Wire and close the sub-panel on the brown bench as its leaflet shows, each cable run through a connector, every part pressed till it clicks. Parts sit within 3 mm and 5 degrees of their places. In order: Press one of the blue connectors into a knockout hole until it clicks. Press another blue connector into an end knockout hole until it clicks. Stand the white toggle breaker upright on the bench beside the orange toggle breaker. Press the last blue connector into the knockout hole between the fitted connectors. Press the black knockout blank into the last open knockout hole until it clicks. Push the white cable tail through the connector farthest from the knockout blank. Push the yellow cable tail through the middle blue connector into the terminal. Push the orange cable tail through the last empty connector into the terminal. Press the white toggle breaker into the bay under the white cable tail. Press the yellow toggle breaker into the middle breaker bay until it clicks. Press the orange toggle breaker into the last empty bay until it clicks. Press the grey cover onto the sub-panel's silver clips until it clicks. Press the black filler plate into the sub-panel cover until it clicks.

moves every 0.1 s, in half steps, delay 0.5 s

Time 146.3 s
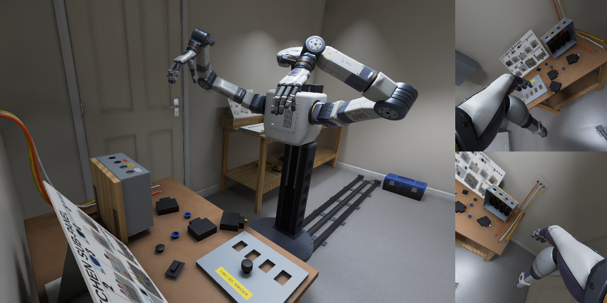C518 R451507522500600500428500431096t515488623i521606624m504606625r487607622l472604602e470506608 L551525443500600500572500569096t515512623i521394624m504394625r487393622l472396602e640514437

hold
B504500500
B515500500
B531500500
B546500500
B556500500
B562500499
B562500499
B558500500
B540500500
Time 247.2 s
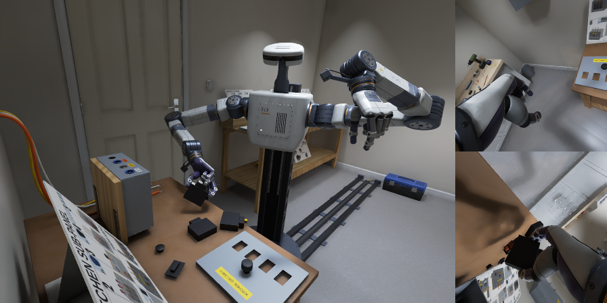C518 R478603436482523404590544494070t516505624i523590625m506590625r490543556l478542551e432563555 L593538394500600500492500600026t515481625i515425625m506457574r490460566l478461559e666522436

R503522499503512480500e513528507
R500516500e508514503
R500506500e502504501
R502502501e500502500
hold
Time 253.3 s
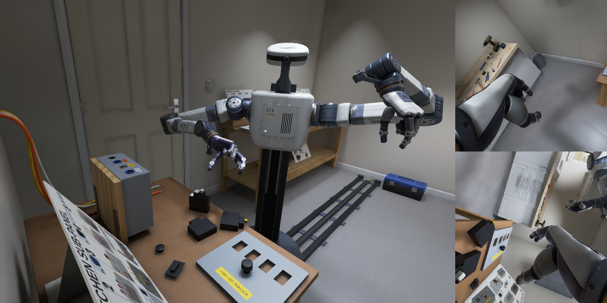C518 R502577430491542410600500491091t515494624i524600625m506600625r490540566l479539560e430561537 L620538401500600500473500596026t515481625i515425625m506457574r490460566l478461559e684522456

hold
hold
Rt500490497i498508498m498490500r500498493l500499495
Rt501480493i499517494m498483500
Rt502479491i500516494m497488502
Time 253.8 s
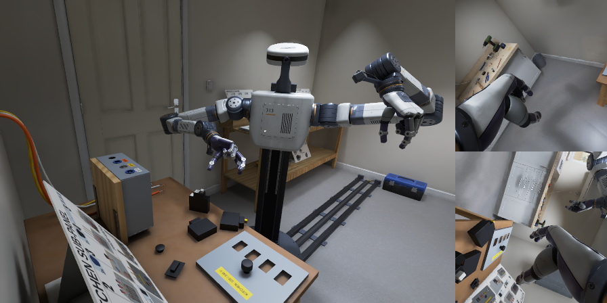C518 R502577430491542410600500491091t515494624i524600625m506600625r490540566l479539560e430561537 L620538401500600500473500596026t515481625i515425625m506457574r490460566l478461559e684522456

Ri501511494m499483497
Ri501508495m500483496
Ri501507496m501483496
Rm501485494
Ri501507496m501485493
Ri500506495m501486492
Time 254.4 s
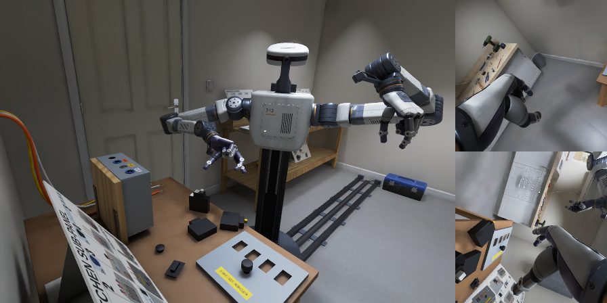C518 R502577430491542410600500491096t517473617i523617619m503582626r490538559l479538555e430561537 L620538401500600500473500596026t515481625i515425625m506457574r490460566l478461559e684522456

Ri500506495m500487491
Ri500506495m500488490
Ri501506495m501489490
Ri501506495m500490489
R497494501506498496500i501506495m500491489
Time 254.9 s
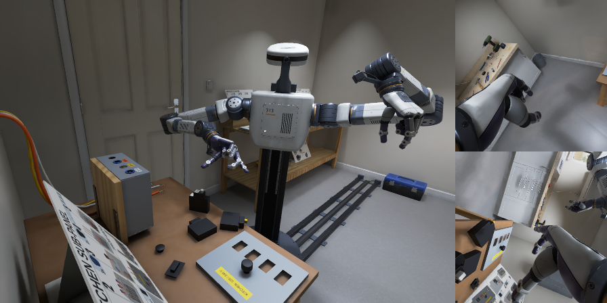C518 R502577430491542410600500491096t517470615i524625615m505555616r490538559l479538555e430561537 L620538401500600500473500596026t515481625i515425625m506457574r490460566l478461559e684522456

R493486502513496488500i501506495m500492488
R486474504523496478500i500506495m500493488
R482464504532494469500m500494488
R477456505538490465500i500503497m500496489
R477454505541490462500m500499492
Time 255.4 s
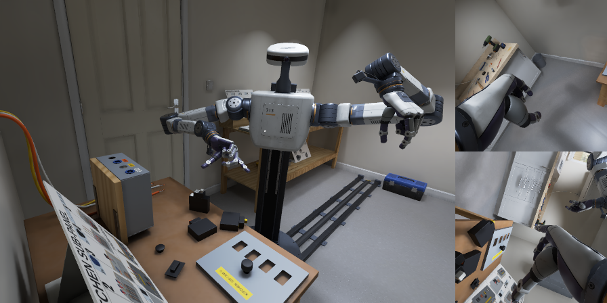C518 R502577430492542410600500491096t517470615i524628612m505538600r490538559l479538555e430561537 L620538401500600500473500596026t515481625i515425625m506457574r490460566l478461559e684522456

R479454505542490460500m500501494
R480454503543490458500m500502495
R478456503542488460500m500502495
R478456503542488460500m500502496
R477458505542490460500m500503496
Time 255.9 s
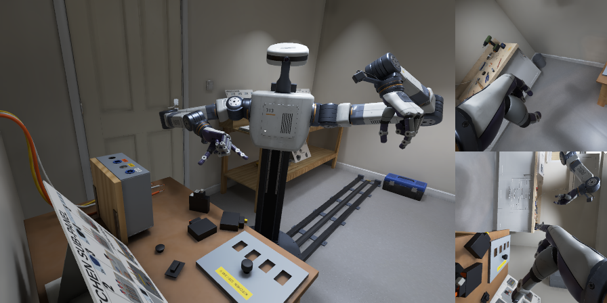C518 R498568432511565425597476494094t517470615i524631610m505529580r490538559l479538555e429555537 L620538401500600500473500596026t515481625i515425625m506457574r490460566l478461559e684522456

R477460505542490460500m500503496
R476466502539490461500m500503496
R476470502538490458500m500503496
R474474501538492458500m500503496
R474478501536492458500m500503497
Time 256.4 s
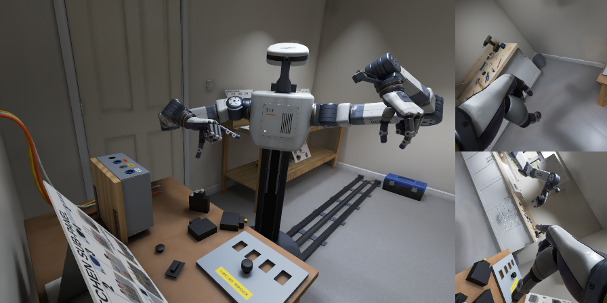C518 R494558434541578452585449489096t517470615i524631610m505532573r490538559l479538555e430557531 L620538401500600500473500596026t515481625i515425625m506457574r490460566l478461559e684522456

R475484500537492456500m500504497
R475490500535492455500
R475494500534494453500
R472496501532496452500
R474502501532496452500
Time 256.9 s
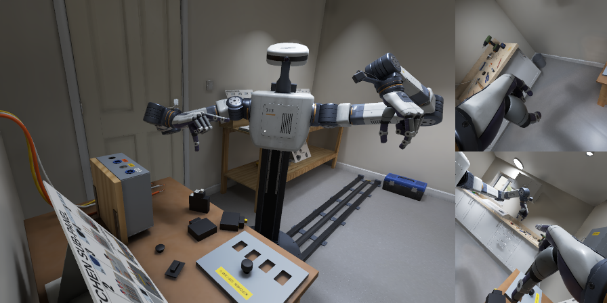C518 R488549436573566485561426472096t517470615i524631610m505538566r490538559l479538555e432561524 L620538401500600500473500596026t515481625i515425625m506457574r490460566l478461559e684522456

R472506501530496451500
R472510501530498451500
R473512499528498451500
R475514500529498449500
R477514500529500449500
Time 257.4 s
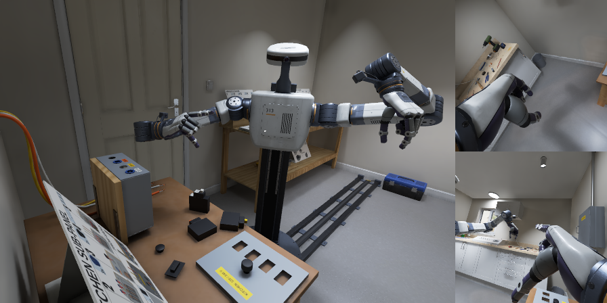C518 R482546437595532504530418451096t517470615i524631610m505541564r490538559l479538555e434567523 L620538401500600500473500596026t515481625i515425625m506457574r490460566l478461559e684522456

R476516502529500449500
R476518502528500451500
R474520501529500449500
R476522502528502451500
R476524502526504450500
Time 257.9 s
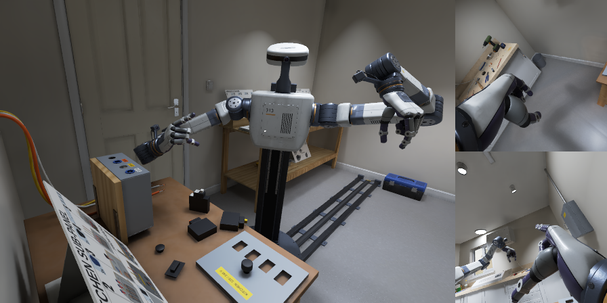C518 R475547437599487508496428431096t517470615i524631610m505541564r490538559l479538555e436575528 L620538401500600500473500596026t515481625i515425625m506457574r490460566l478461559e684522456

R476528502526506450500
R476532502529506449500
R476534502531508449500
R477536500530510451500
R475540500530512451500
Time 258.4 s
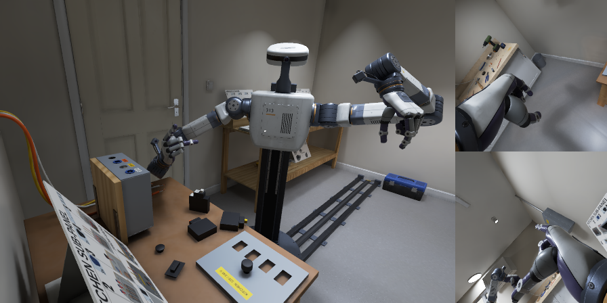C518 R469550437586449500471452418096t517470615i524631610m505541564r490538559l479538555e438581535 L620538401500600500473500596026t515481625i515425625m506457574r490460566l478461559e684522456

R475542500529512453500
R475546500529514453500
R473548497529516453500
R473550497531516454500
R473550497531516454500
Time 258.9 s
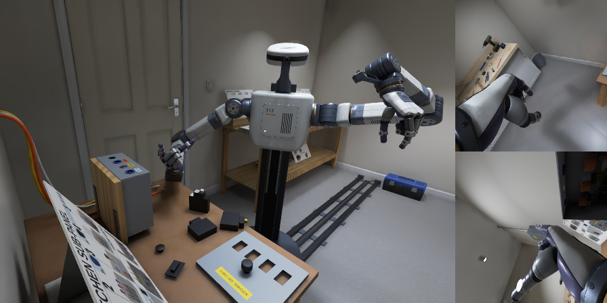C518 R461558436555420477451491413096t517470615i524631610m505541564r490538559l479538555e443587546 L620538401500600500473500596026t515481625i515425625m506457574r490460566l478461559e684522456

R473548497531516454500
R473544497529516455500
R475542498528516457500
R474544495530514458500
R473548493531514456500
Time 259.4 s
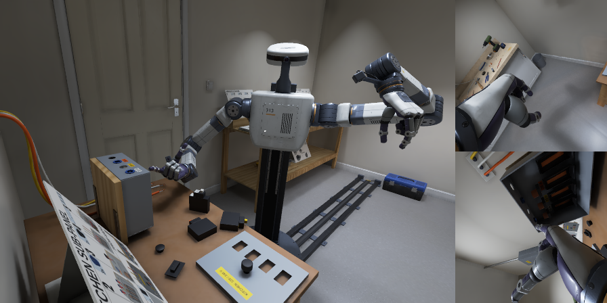C518 R452571434511416448446539425096t517470615i524631610m505541564r490538559l479538555e457600558 L620538401500600500473500596026t515481625i515425625m506457574r490460566l478461559e684522456

R471548492531516456500
R469552491533516454500
R470552489529514459500
R472550484521510471500
R474544482510506484500
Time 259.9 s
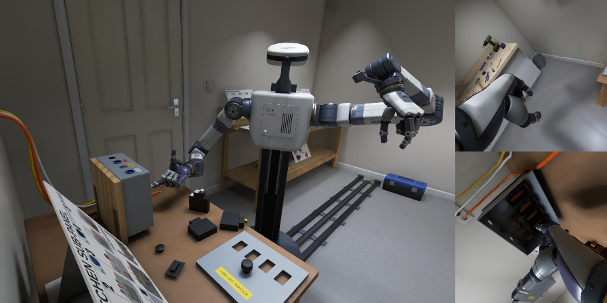C518 R444583433474434429460574446096t517470615i524631610m505541564r490538559l479538555e461604559 L620538401500600500473500596026t515481625i515425625m506457574r490460566l478461559e684522456

R480534484
R489524490
R496510494
hold
hold
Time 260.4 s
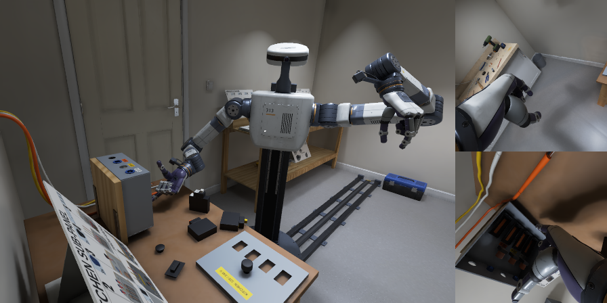C518 R436596429451460423479592466096t517470615i524631610m505541564r490538559l479538555e454600552 L620538401500600500473500596026t515481625i515425625m506457574r490460566l478461559e684522456

R499500502
R494502504502492501500
R487504506502484501500
R482504498500486500500
R482504485497492501500
R482502472497496501500
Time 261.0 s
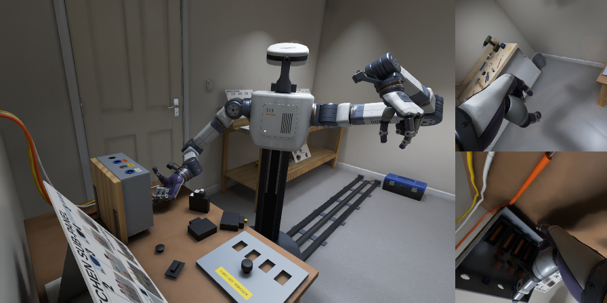C518 R434599428450461423480592466096t517470615i524631610m505541564r490538559l479538555e455601552 L620538401500600500473500596026t515481625i515425625m506457574r490460566l478461559e684522456

R485502469497498501500
R485502471497500503500
R485502471494500504500
R483504471487500506500
R485508471482500509500i501506495
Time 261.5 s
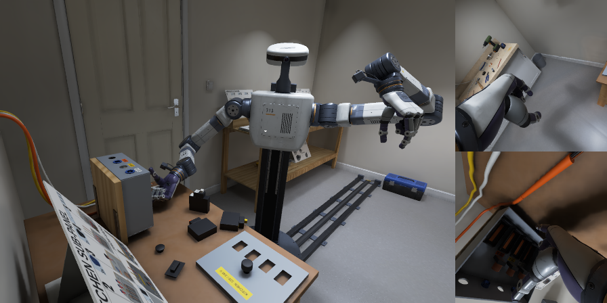C518 R431600426458460419482592464096t517470615i524631610m505541564r490538559l479538555e452597553 L620538401500600500473500596026t515481625i515425625m506457574r490460566l478461559e684522456

R485508471484500509500i501506495
R487506470487498508500i501506494
R498506476490490505500i501505494
R508508484493478502500i500503496
R510506489497468501500i499500499
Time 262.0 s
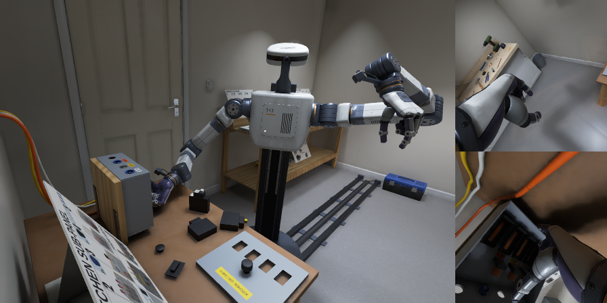C518 R427601418460451422478587456096t517470615i525633608m505541564r490538559l479538555e457603546 L620538401500600500473500596026t515481625i515425625m506457574r490460566l478461559e684522456

R510506491500460500500i497498502e454462516
R510506491500458500500i495495505e454460511
R512504489500458500500i495494505e467470503
R519502488503458499500i499496503e479482493
R524496487500460500500i502502499e484486486
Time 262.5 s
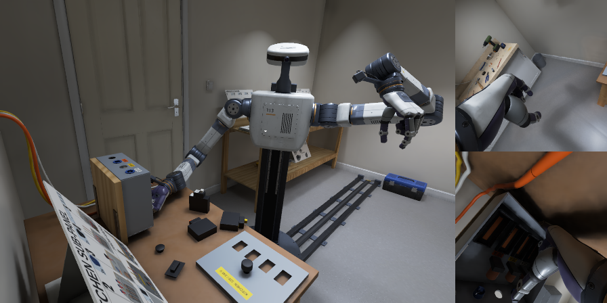C518 R426601413470443424479582447096t517470615i526634606m505541564r490538559l479538555e462607542 L620538401500600500473500596026t515481625i515425625m506457574r490460566l478461559e684522456

R525500490502458501500i503504497
R522500493500458500500i502503498
R518500498500458500500
R519500500500458500500
R523498508500468500500
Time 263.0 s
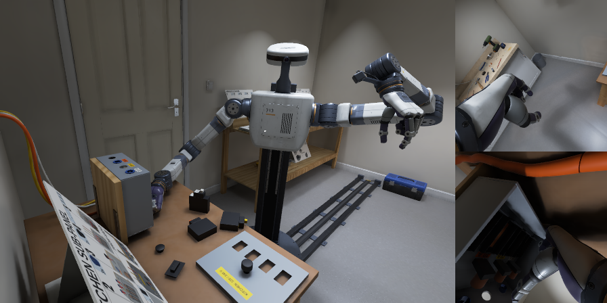C518 R431601410498443418499582443096t517470615i522628611m505541564r490538559l479538555e454600543 L620538401500600500473500596026t515481625i515425625m506457574r490460566l478461559e684522456

R529500513500482500500
R536500513500498500500
R537498509499508502500e517518525
R538498507503504503500e509510522
R536498506506496502500e495492515
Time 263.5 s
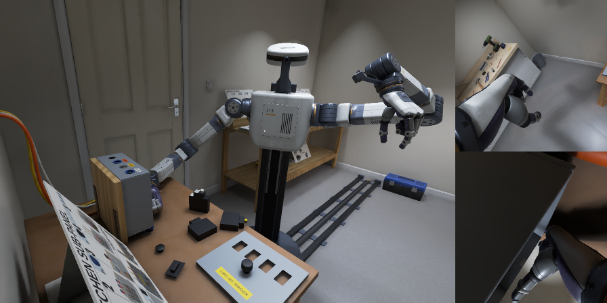C518 R438602410529443423520582447096t517470615i524633609m505541564r490538559l479538555e449596537 L620538401500600500473500596026t515481625i515425625m506457574r490460566l478461559e684522456

R534496506509490503500e481478510
R531494507509488503500e478474507
R522484504506490502500
R511470504502494501500
R508456507
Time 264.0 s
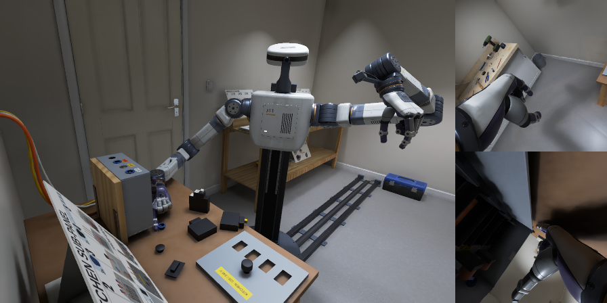C518 R448601412530445422520584449096t517470615i524632609m505541564r490538559l479538555e450597542 L620538401500600500473500596026t515481625i515425625m506457574r490460566l478461559e684522456

R511446512
R511452512
R509466510
R507484505
R502494501
